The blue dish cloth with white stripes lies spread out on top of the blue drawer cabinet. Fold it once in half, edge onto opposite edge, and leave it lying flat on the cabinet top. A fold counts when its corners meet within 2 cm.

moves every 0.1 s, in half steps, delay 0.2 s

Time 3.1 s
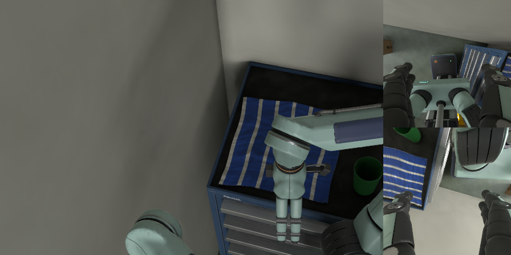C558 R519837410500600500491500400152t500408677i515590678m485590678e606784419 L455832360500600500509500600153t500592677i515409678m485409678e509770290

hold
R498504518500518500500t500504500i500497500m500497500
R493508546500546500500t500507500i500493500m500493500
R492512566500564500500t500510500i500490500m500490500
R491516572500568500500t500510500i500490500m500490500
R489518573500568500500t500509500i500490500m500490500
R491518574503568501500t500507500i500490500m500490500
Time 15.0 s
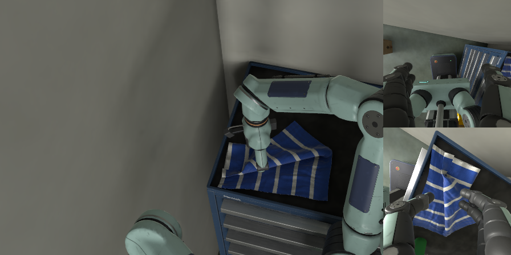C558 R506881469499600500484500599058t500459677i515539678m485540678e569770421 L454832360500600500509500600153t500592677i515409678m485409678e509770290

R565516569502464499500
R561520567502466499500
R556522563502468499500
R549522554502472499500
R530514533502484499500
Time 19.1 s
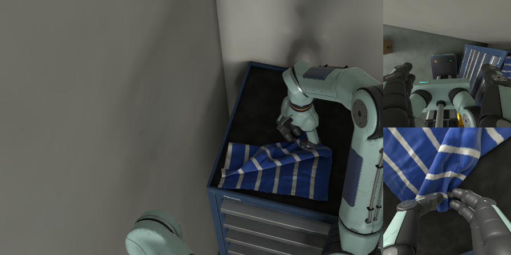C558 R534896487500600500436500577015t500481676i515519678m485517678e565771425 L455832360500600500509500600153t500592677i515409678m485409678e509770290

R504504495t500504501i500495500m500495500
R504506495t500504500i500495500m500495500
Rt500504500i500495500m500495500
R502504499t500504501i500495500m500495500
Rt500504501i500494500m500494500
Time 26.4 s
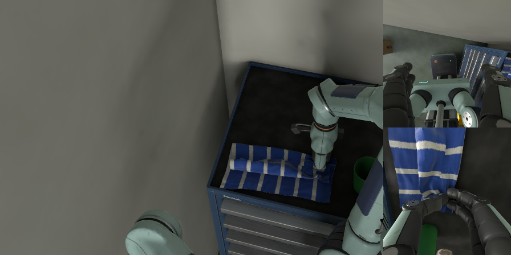C558 R547897468499600496523504597000t500491674i515509676m485510676e580769411 L455832360500600500509500600153t500592677i515409678m485409678e509770290

R496506483t500453496i500545500m500544500
R498510487500500500500t500474496i500545494m500544494
R498510487t500490497i500536492m500535492
R497508485t500501500i500526493m500525493
R497502485498500501500i500508497m500505498
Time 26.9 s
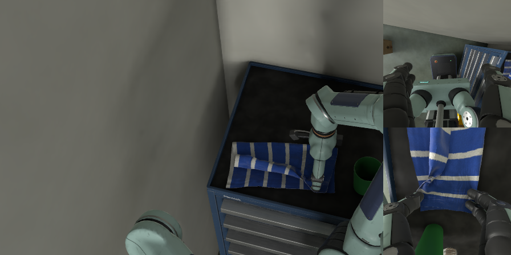C558 R546896464500600498523502597111t500430677i515563679m485563679e583769407 L455832360500600500509500600153t500592677i515409678m485409678e509770290

R497498485i500489503m500489503
R497498485i500483505m500484505
R495500486m500487504
R497500485i500492502m500491502
R499502484500500500500i500494501m500492502
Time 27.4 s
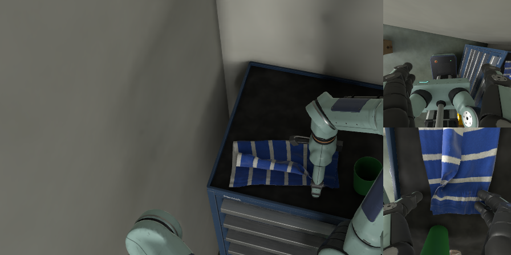C558 R545897460499600498523502597123t500431677i515576676m485576676e584769405 L455832360500600500509500600153t500592677i515409678m485409678e509770290

R497504485i500495501
R497502485i500496501m500494501
R497502485497500499500i500497501
R498504489m500495501
R498504494i500498500
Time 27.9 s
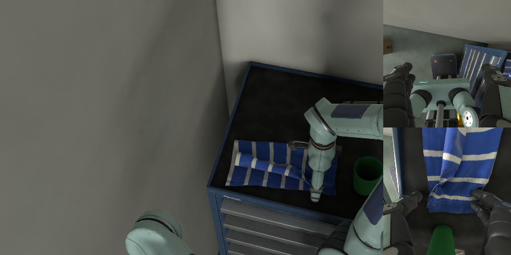C558 R545896457500600500523500597115t500431677i515567678m485569678e585769402 L455832360500600500509500600153t500592677i515409678m485409678e509770290

hold
R501498497
R501490497i500499500e515506497
R500480500i500501500m500498500
R500474500i500502500m500502500
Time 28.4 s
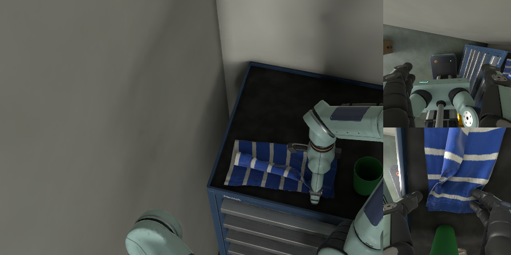C558 R544896455500600500523500597113t500431677i515566678m485566679e586769402 L455832360500600500509500600153t500592677i515409678m485409678e509770290

R500468500m500503499
R500462500
R500464500
R500480500m500501500
Rm500501500
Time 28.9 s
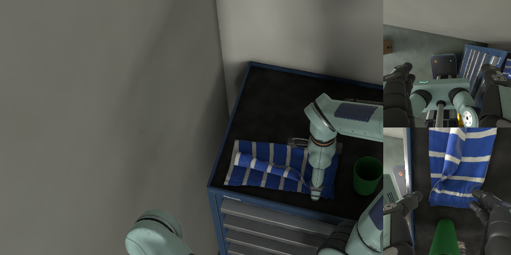C558 R544889455500600499523501597114t500431677i515567678m485567678e591771397 L454832360500600500509500600153t500592677i515409678m485409678e509770290

hold
hold
R484498509t500503500i500498500m500497500
R468496520502502499500t500507500i500494500m500493500
R461498524502504499500t500510500i500491500m500490500
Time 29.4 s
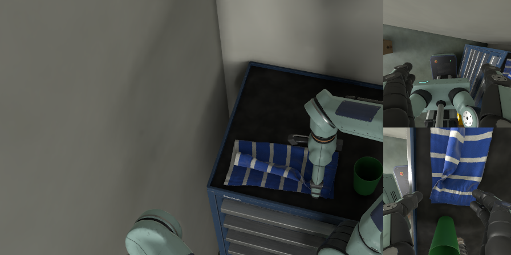C558 R544886455500600498523502597114t500431677i515567678m485568678e591771396 L455832360500600500509500600153t500592677i515409678m485409678e509770290

R461498524t500510500i500489500m500489500
R463496523501502502500t500507500i500489500m500489500
R463498523501504502500t500505500i500489500m500489500
R463498523t500505500i500488500m500488500
R463498523t500506500i500488500m500488500
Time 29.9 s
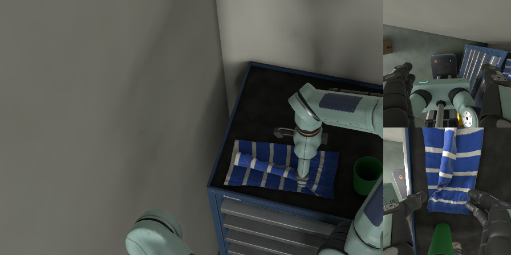C558 R535885461500600499525501597091t500442677i515556678m485555678e584769404 L455832360500600500509500600153t500592677i515409678m485409678e509770290

R462500522t500507500i500488500m500488500
R460500523t500509500i500488500m500488500
R461500524t500510500i500488500m500488500
R463500523t500511500i500488500m500488500
R463502523503502501500t500511500i500488500m500488500
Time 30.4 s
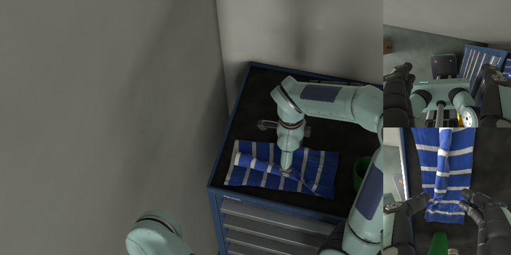C558 R525885467500600499527501596065t500451677i515539678m485538678e575769412 L455832360500600500509500600153t500592677i515409678m485409678e509770290

R463502523t500511500i500489500m500488500
R463502523500500500500t500512500i500489500m500488500
R463504523t500512500i500489500m500493500
R463506523t500512500i500494500m500495500
R463506523t500511500i500495500m500496500
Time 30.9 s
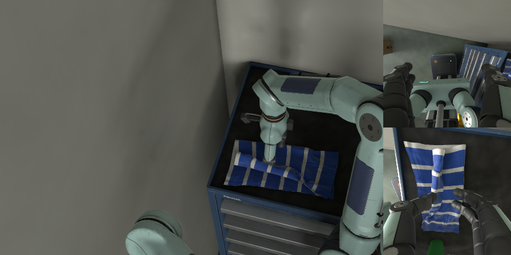C558 R514886474500600500527500596030t500468677i515521679m485520678e566769419 L455832360500600500509500600153t500592677i515409678m485409678e509770290

R463506523t500503499i500496499m500497499
R466506521t500511495i500489496m500489496
R479504512t500503500i500499500m500499500
R493500505t500502500i500499500m500499500
R500498500t500507497i500495498m500495498
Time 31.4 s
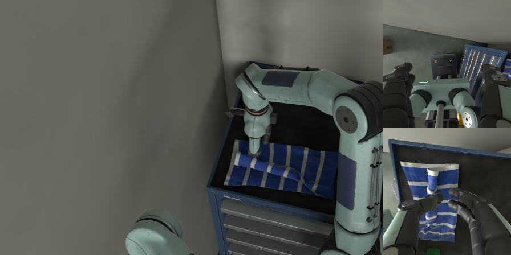C558 R505887480500600500527500596007t500482676i515511677m485512677e556770425 L455832360500600500509500600153t500592677i515409678m485409678e509770290

Rt500500501i500503501m500502501
R499500498500502500500t500501500i500501500m500499500
R494504499498514501500t500496503i500506502m500505502
R488510501495526503500
R482526502494528502500t500499501
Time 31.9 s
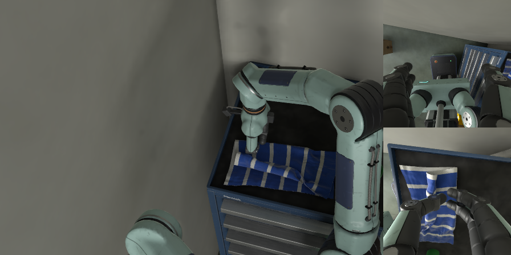C558 R503887480500600500528500596001t500487675i515510677m485510677e555771426 L454832360500600500509500600153t500592677i515409678m485409678e509770290

R480538502496520501500
R486540500498510501500
R494532499
R502518499
hold
